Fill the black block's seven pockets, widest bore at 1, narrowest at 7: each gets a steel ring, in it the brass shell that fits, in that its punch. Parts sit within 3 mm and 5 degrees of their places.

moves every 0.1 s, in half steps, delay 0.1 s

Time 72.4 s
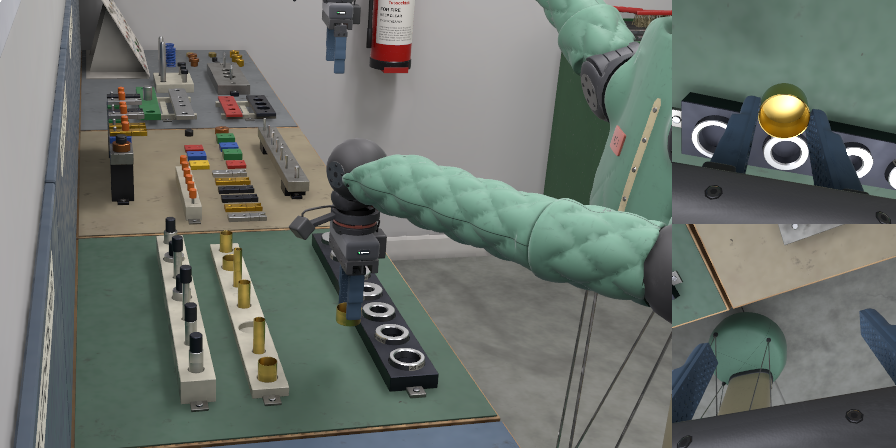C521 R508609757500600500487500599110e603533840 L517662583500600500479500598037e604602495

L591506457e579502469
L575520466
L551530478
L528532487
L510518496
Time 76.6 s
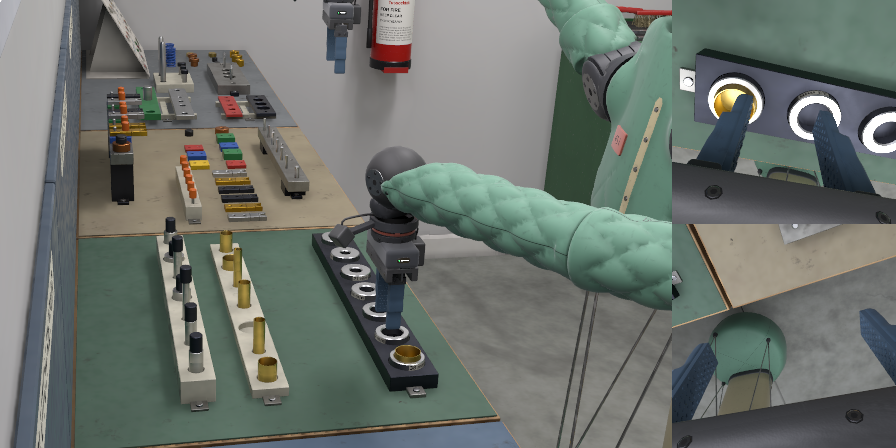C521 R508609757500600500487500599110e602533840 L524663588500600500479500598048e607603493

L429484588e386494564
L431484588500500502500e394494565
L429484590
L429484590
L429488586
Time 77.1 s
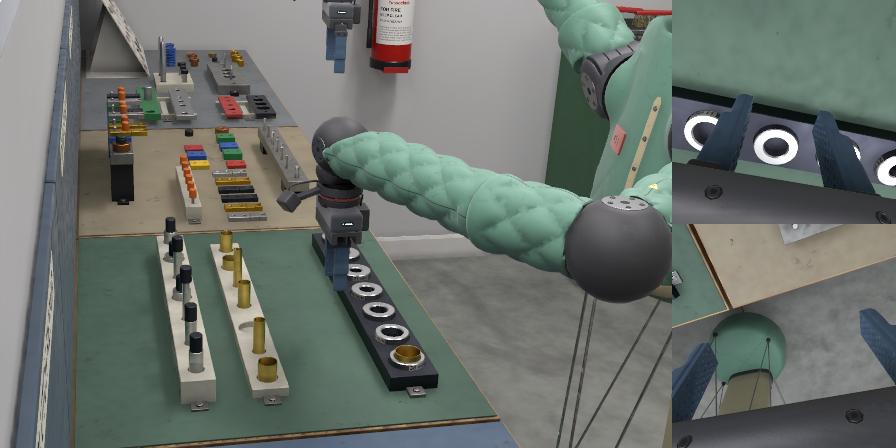C521 R508609757500600500487500599110e603533840 L506660611500600500479500598048e581600510

L427484588
L429484584e413494587
L429484588e417494589
L429484586e421496593
L431484586e425498598
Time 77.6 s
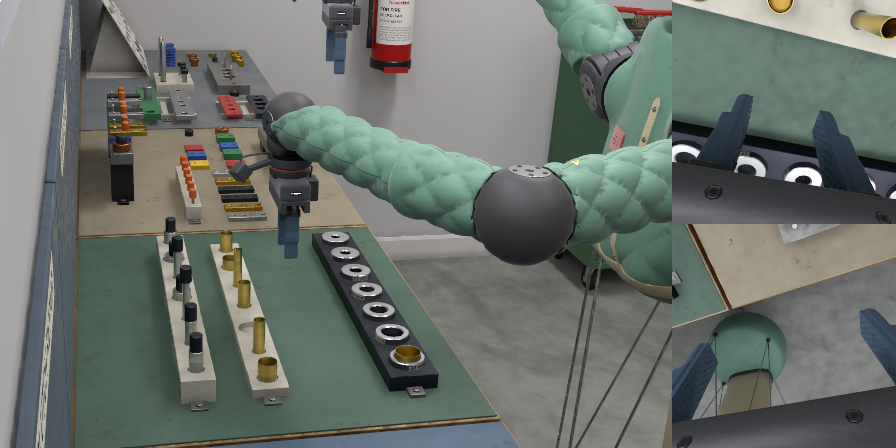C521 R508609758500600500487500599110e603532840 L486656634500600500479500598048e560598531

L431488584e431502598
L431496582e437504598
L438510574
L448544562
L460572547
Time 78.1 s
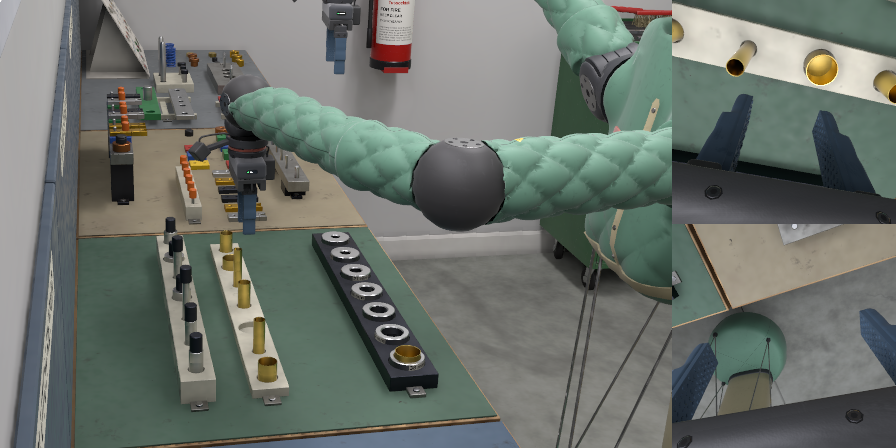C521 R508609758500600500487500599110e603533840 L469659655500600500479500598048e545599553

L477586527
L487580516
L496554506
L500528502
L502506498
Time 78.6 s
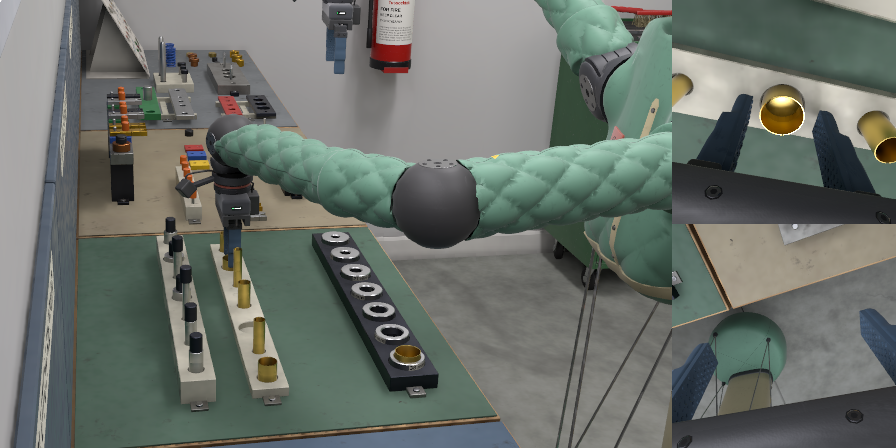C521 R508609757500600500487500599110e603533840 L465676659500600500479500598048e542608559

hold
hold
hold
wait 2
L504496496
hold
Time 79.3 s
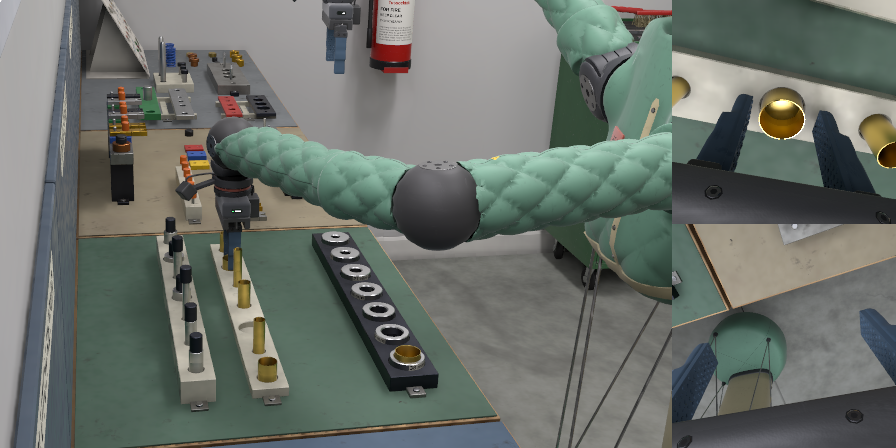C521 R508609758500600500487500599110e603533840 L465676659500600500479500598048e543609559

L502496496
hold
L502498498
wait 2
L500498498
hold
L502500500
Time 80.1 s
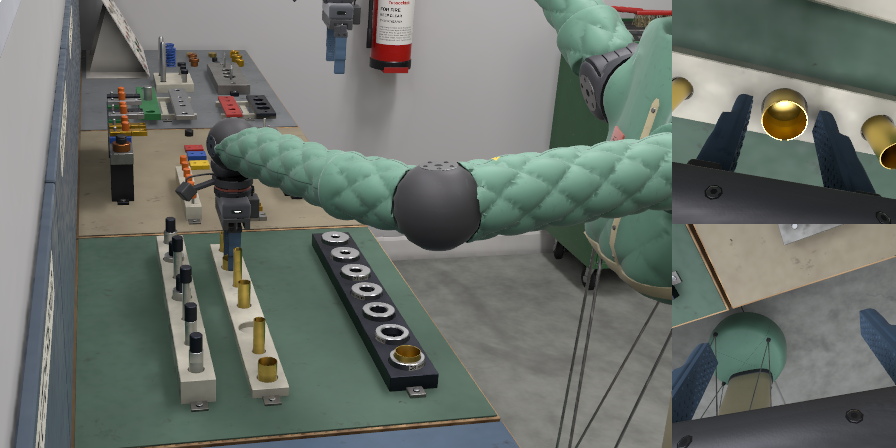C521 R508609758500600500487500599110e603533840 L465677659500600500479500598048e543609559

hold
hold
L502496498
hold
L502496498500500500479
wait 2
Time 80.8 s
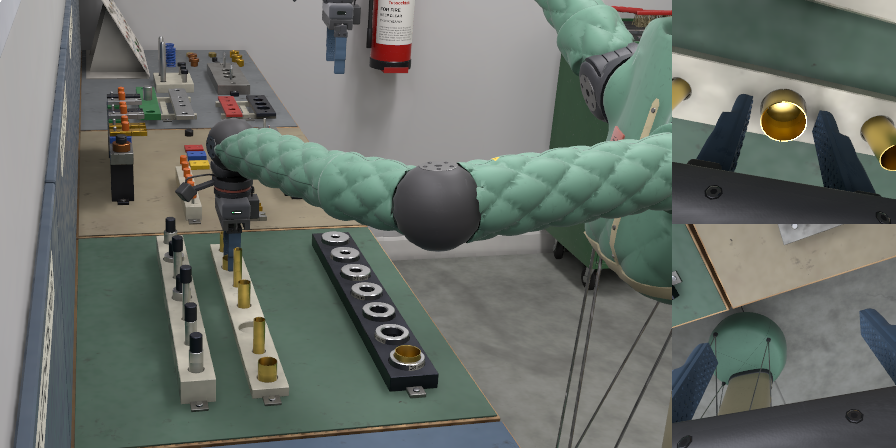C521 R508609758500600500487500599110e603533840 L465677659500600500479500598034e543609559

hold
hold
L502496498500500500494
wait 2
L504492498
L504480498
L506464494
L521446481
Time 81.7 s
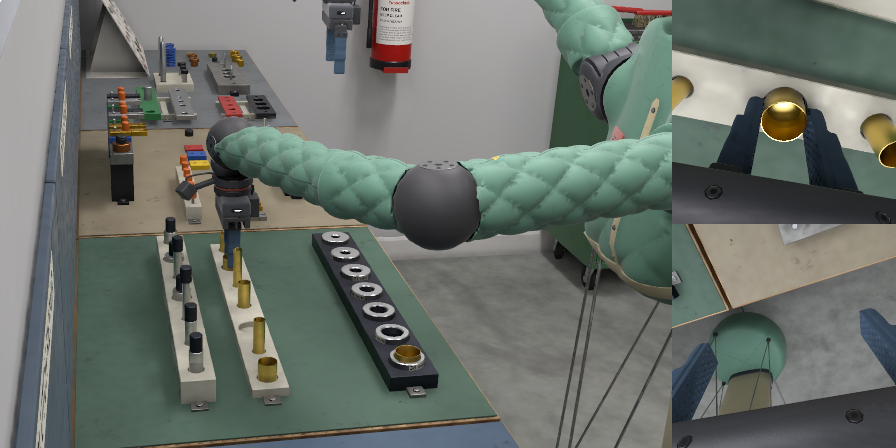C521 R508609758500600500487500599110e603533840 L465675659500600500479500598032e543608559

L537432463
L558440444
L572458428
L579478420
L581488421e550496424
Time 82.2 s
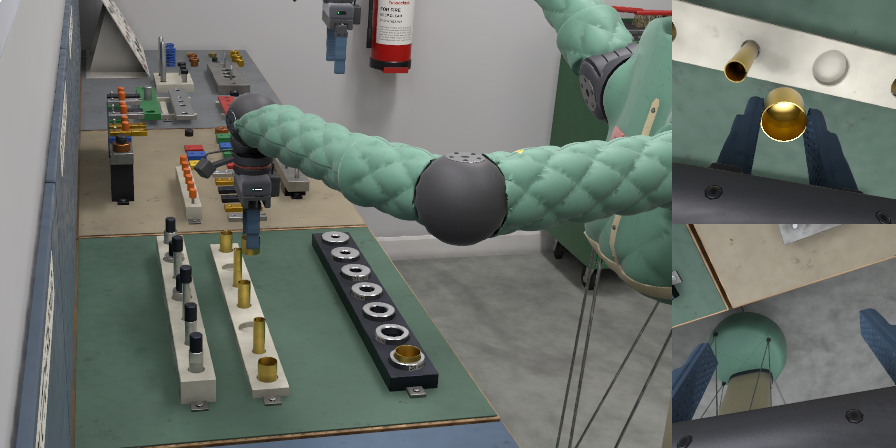C521 R508609757500600500487500599110e603533840 L478662646499600500479500598032e553601540

L581496421e557500422
L581496423e558502426
L583500419e567506422
L581494421
L583494421
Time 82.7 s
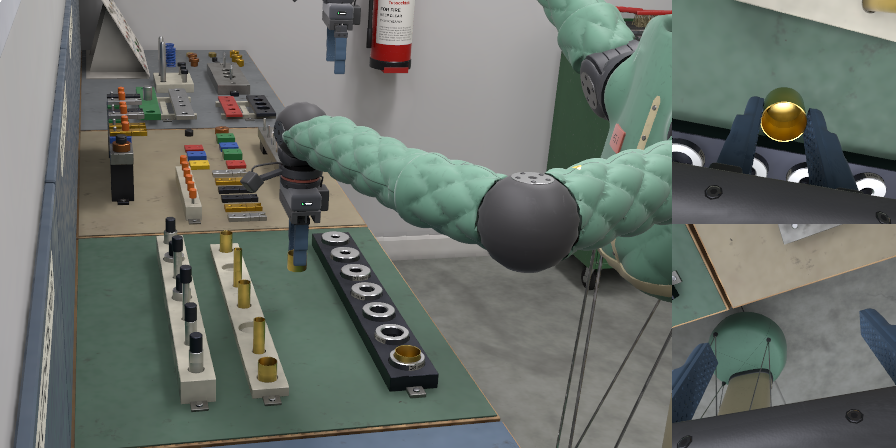C521 R508609758500600500487500599110e603532840 L496661628499600500479500598032e567600523

L581496423
L581498421
L581502419
L581504421e590504437
L581510423e592506441
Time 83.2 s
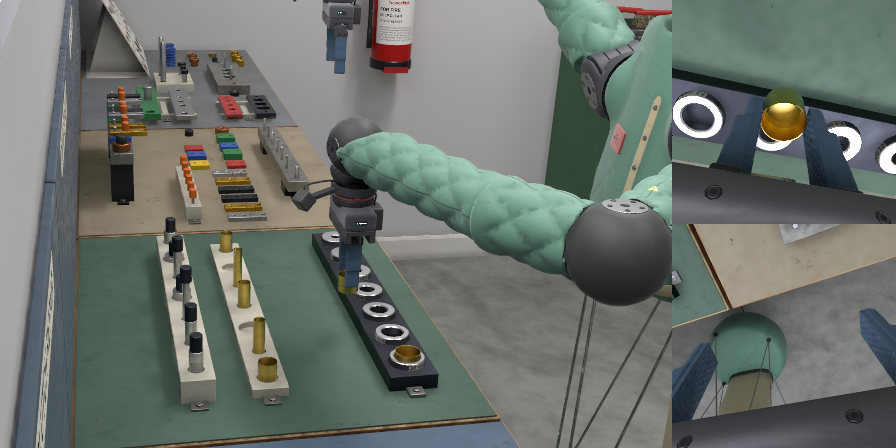C521 R508609757500600500487500599110e603533840 L518661606500600500479500598032e594601501

L566522436e573510458
L550534452
L527532473
L510516488
L506508498
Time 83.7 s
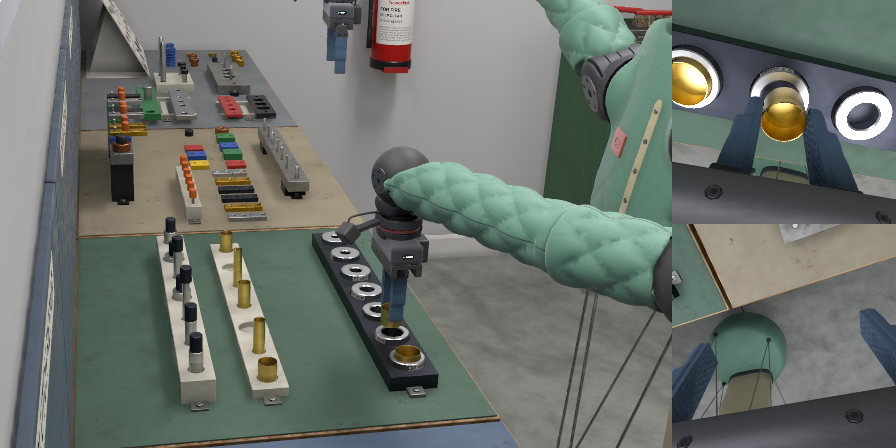C521 R508608757500600500487500599110e603533840 L531668593500600500479500598032e607604493

hold
hold
hold
hold
hold
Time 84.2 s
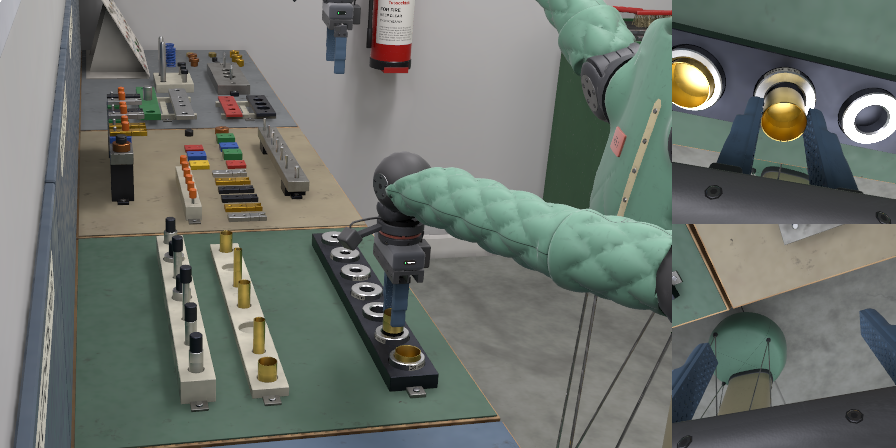C521 R508609757500600500487500599110e603533840 L532669593500600500479500598032e608604493

L500498502
hold
hold
hold
L502500500
L502504500
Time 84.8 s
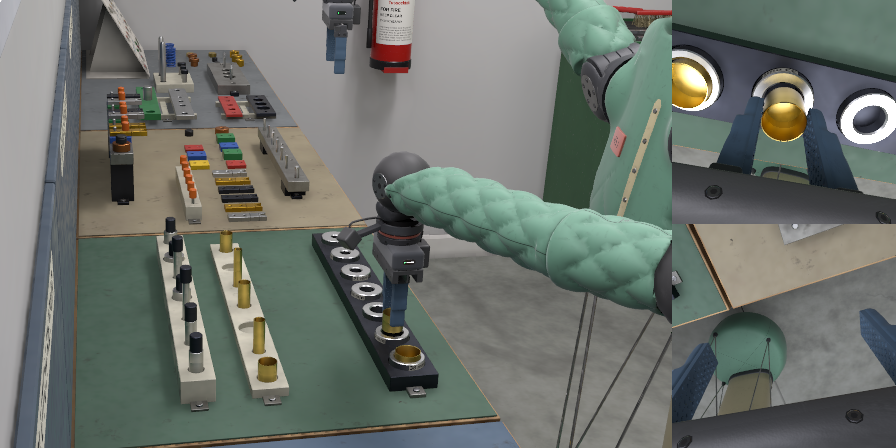C521 R508609757500600500487500599110e603533840 L531669594500600500479500598032e607604493

L502508498
L502510498
L502512500
L502514500
L502512500
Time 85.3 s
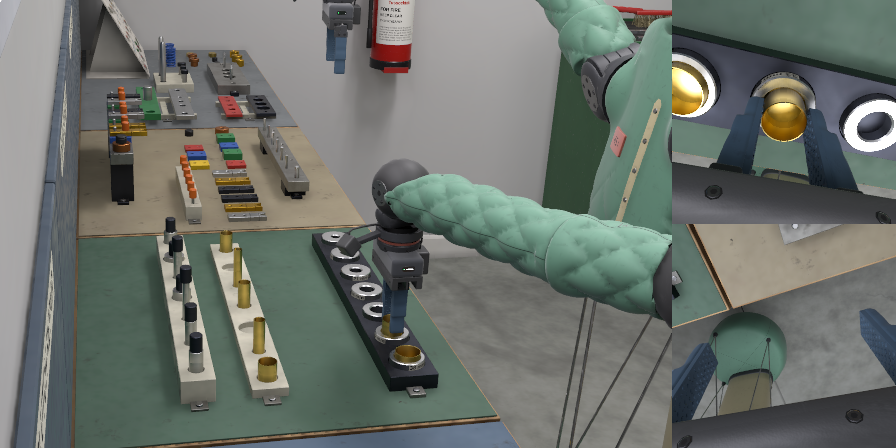C521 R508609757500600500487500599110e603533840 L531672594500600500479500598032e607606493

L502506500
L502500500
hold
hold
L502498500500500500511
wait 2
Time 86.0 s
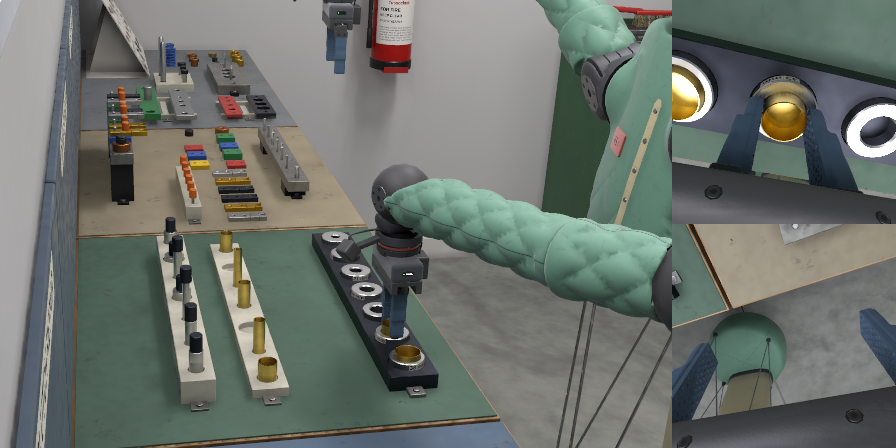C521 R508609757500600500487500599110e603533840 L531673594500600500479500598043e607606493

hold
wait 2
L502484498
L500468498
L490450492
L477442483
